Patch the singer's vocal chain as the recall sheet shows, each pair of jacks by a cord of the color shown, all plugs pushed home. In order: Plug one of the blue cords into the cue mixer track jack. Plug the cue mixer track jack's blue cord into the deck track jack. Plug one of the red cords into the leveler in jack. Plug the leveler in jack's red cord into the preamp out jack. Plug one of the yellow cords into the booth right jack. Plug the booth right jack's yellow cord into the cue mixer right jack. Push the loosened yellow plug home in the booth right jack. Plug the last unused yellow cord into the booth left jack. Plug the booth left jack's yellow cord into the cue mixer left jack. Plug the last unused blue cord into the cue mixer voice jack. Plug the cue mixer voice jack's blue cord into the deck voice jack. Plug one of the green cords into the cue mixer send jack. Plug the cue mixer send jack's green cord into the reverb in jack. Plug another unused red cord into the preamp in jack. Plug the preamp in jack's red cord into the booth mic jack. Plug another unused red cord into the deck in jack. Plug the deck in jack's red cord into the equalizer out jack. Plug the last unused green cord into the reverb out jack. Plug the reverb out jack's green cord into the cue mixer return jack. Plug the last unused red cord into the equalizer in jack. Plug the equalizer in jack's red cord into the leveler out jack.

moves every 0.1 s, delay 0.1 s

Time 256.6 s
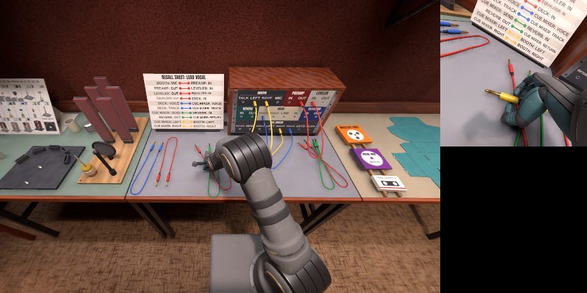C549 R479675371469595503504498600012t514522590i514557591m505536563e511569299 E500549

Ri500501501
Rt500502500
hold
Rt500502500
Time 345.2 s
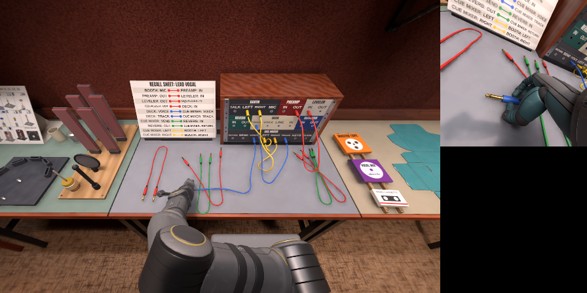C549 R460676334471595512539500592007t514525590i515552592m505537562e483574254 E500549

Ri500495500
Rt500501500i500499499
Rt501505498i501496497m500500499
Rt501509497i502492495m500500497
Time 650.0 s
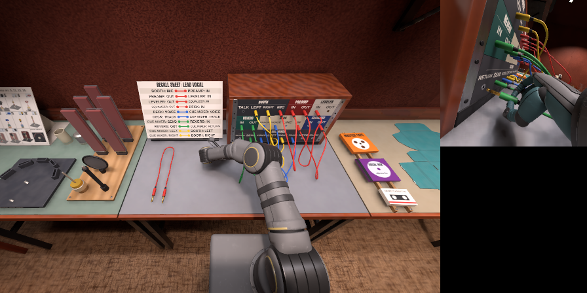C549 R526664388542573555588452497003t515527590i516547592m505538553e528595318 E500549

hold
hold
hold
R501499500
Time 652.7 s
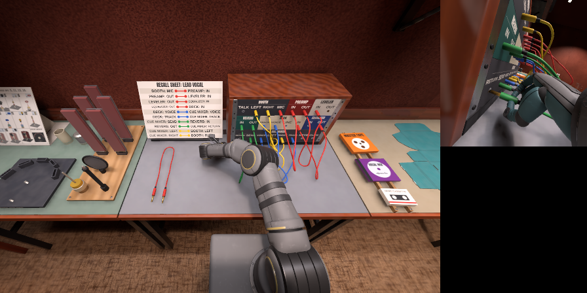C549 R526664392543573553588452495002t515528590i516547592m505538553e526599318 E500549

R500500512
R500500516t502513494i501488493
R500500518t502515492i501486491
R500499518t503517491i502484490
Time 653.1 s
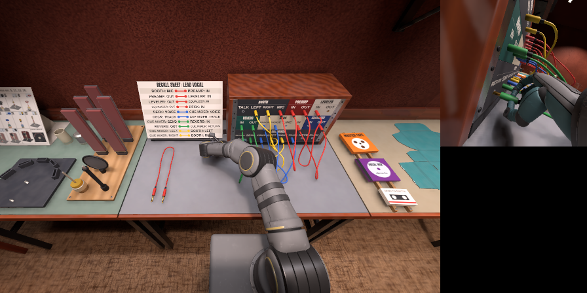C549 R526664395543573553588452495002t514528590i517547591m505538553e525601319 E500549

R501499518t504518490i504483488
R502500517t505520489i504481487
R501500514t505521488i504481486
R501499512
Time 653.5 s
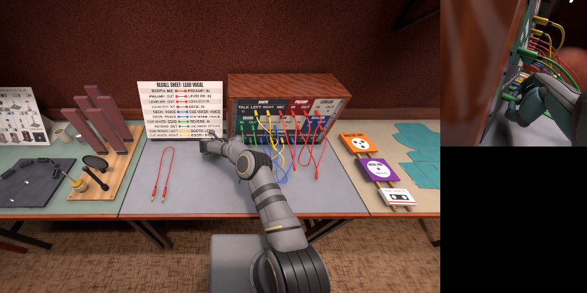C549 R526664399543573552588452494001t512529589i516547591m505538553e523605319 E500549

hold
R502499510
hold
hold
R502499506
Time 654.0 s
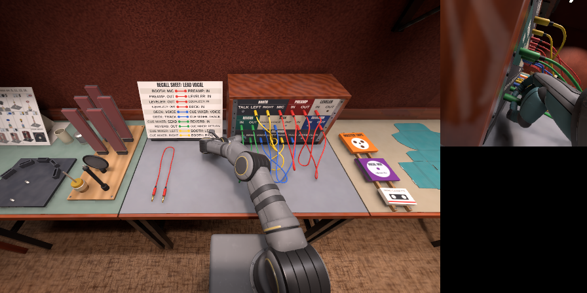C549 R526664401543573553588452494000t510530588i515547591m505538553e522606319 E500549

R502499502
R502499499
R502499498
hold
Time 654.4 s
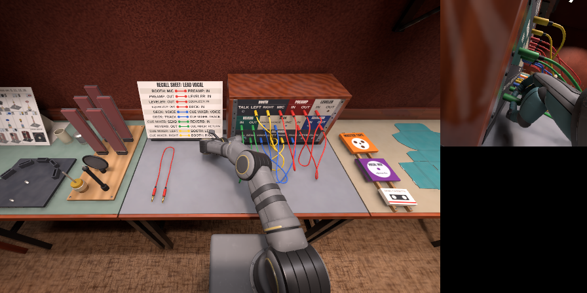C549 R526664399543573553588452494000t511529589i516547591m505538553e523605319 E500549

R502499500
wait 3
Rt503511495i502489494
Rt499500500i500499500
Rt500499500i500501500
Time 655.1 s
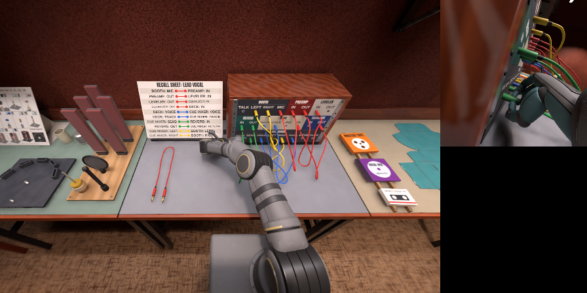C549 R526664398543573553588452495001t511529589i515547592m505538553e523604318 E500549

R501500500t500499500i500502500
Rt501499499i500502499
Rt501498500i500502500
Rt501492500i499509499m500499503
Rt502491501i499508500m500499506
Rt502495501m500499506
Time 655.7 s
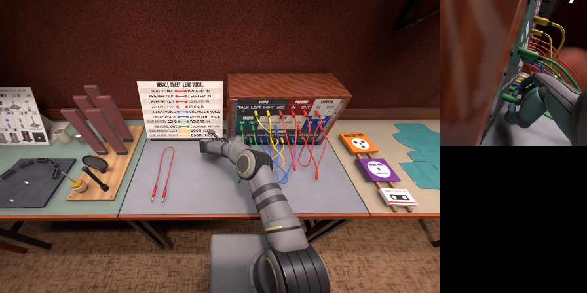C549 R526664398543573553588452495011t512522590i515554591m505537555e523604318 E500549

Rt502501501m500500505
Rm500500505
Rm500501504
hold
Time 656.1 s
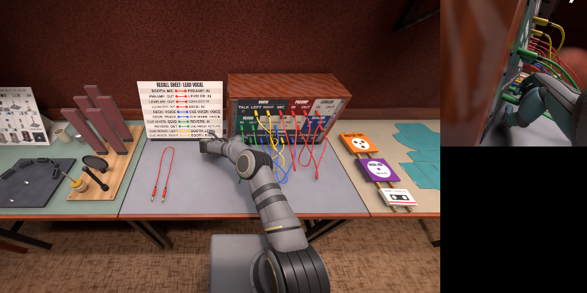C549 R526664398543573553588452495014t514521591i514558591m505536560e523604318 E500549

Rm500501504
R501500500m500501504
R500498499m500501505
R497496495
R492493491
R483490485m500500501
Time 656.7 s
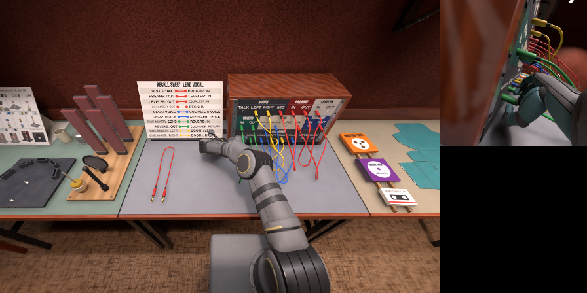C549 R525663398543573553588452495014t514521591i514558591m505537564e523603318 E500549

R473486479m500500498
R463484474
R455481472m500499498
R451479471
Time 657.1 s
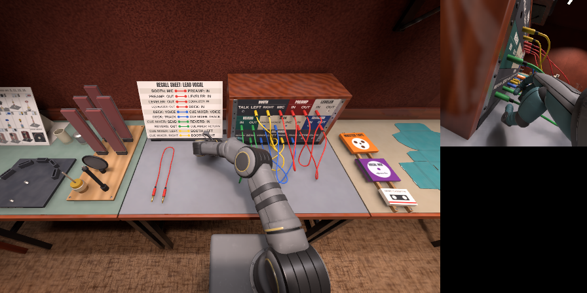C549 R518660392543573553588452495014t514521591i514558591m505537564e521599317 E500549

R448477470e472489487
R450473469e466485483
R452469469e464479477
R456464469e465476474
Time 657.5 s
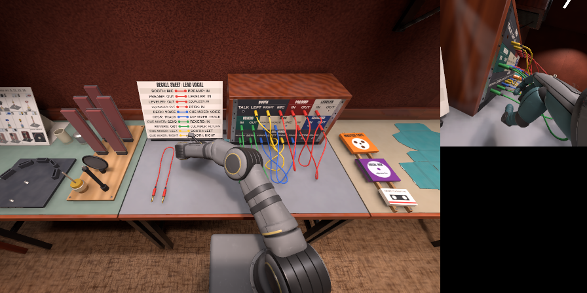C549 R501653382543573553588452495013t514521591i514558591m505536563e513595313 E500549

R459460470e467475471
R461458470e470476469
R462456470e471479468
R465458471e474483469
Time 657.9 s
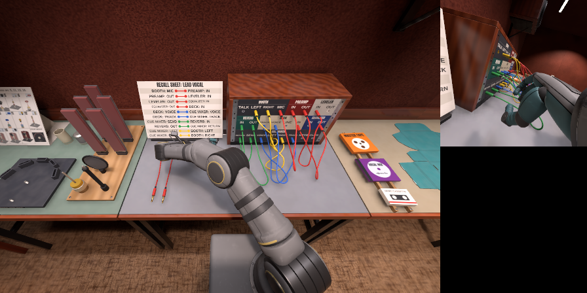C549 R487640372543573553588452495013t514521591i514558591m505536563e502587305 E500549

R469461474e479487472
R475468479e483492477
R481475484e486496482
R487483489e490498487
